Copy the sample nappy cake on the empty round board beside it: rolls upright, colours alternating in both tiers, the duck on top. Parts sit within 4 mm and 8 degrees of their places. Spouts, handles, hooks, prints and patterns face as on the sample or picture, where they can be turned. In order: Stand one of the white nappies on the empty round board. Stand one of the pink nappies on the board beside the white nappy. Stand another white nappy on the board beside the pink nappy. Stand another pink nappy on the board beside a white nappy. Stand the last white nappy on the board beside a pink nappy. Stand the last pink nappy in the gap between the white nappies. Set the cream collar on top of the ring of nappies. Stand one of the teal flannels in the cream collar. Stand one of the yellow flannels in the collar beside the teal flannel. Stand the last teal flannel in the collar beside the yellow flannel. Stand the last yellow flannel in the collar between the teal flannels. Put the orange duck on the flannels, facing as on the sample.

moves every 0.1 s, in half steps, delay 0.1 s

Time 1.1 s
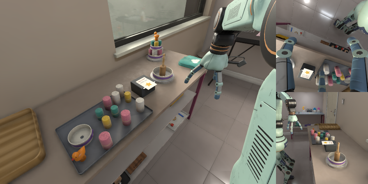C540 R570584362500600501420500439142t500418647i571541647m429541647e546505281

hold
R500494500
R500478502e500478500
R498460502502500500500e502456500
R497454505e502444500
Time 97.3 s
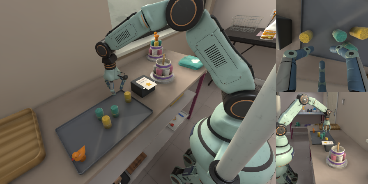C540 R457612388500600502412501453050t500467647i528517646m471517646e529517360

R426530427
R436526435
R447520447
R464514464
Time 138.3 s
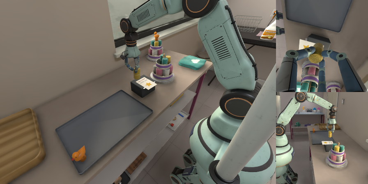C540 R491594429500600500453500589026t500471646i506503643m476513646e551507373

R565476579
R566476577
R566476577
R565476579i497497498m506495497
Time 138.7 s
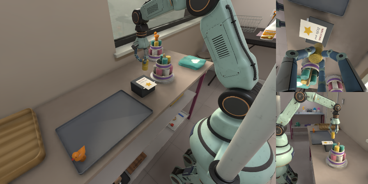C540 R505588446499600499453500588026t500471646i506504643m476513646e557508380

R565478579
R565476579
R566476577503498499500
R560478570
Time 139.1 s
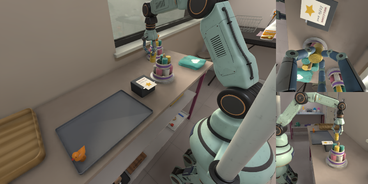C540 R520583463500600500452500588026t500471646i506503643m476513646e561512388

R552482561
R540486548
R527492531
R514496515
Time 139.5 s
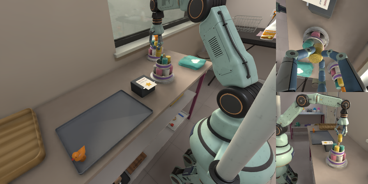C540 R529580474500600500452500588026t500471646i506503643m476513646e564516395

R504496506m505495498
R500498500
hold
hold
R500506500499498497500
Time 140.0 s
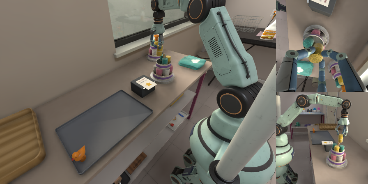C540 R530579474500600501452500588026t500471646i506503643m476513646e564516395

R500512500498494493500
R500516500499492491500
R501518498498494493500
R503518499498496495500
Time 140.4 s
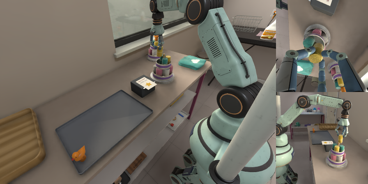C540 R530582474505600500448503586026t500471646i506503643m476513646e562518396

R503518499
R500524500
R500532500
R500538500
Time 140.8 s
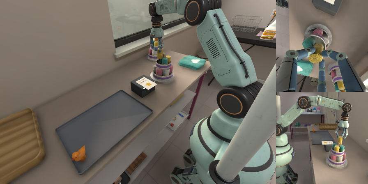C540 R530587474507600499447504585026t500471646i506503643m476513646e562519397

R500542500
R500542500
R500540500
R501534498
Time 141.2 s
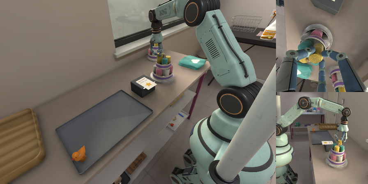C540 R530596474507600499447504585026t500471646i506503643m476513646e561520398

R500526500
R500518500
R500512500
hold
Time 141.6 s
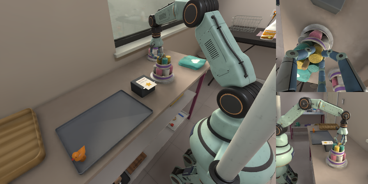C540 R530601474506600499447504585026t500471646i506503643m476513646e561521399

R500502500
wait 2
R498502499t500503499i498498499m503498499
R496502501t500500501i499500500m501500500
R494502500t500498500i502501500m498501500
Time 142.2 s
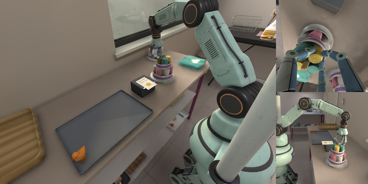C540 R530602474507600499447504585026t500470646i506503643m476513646e561521399

R494500500t500496500i504502500m496502500
Rt500493499i514508501m494504500
R496496501t500493500i520512503m494504501
R497488501t500498500i517510503m498502500
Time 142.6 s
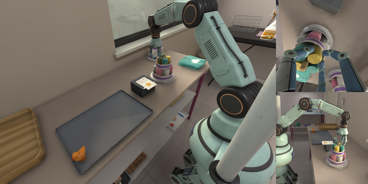C540 R529602474507600499447504585040t500464646i514508644m471516646e560521399

R500480500t500504500i511507502m501500500
R499466497m502499500
R496456494
R492462487i502501500
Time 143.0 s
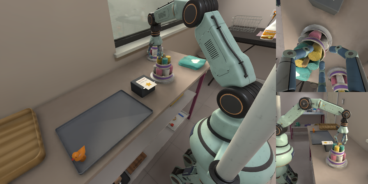C540 R528596474506600499447504585050t500466646i528516646m471517646e560520397

R490474481500502500500
R492486487
hold
hold
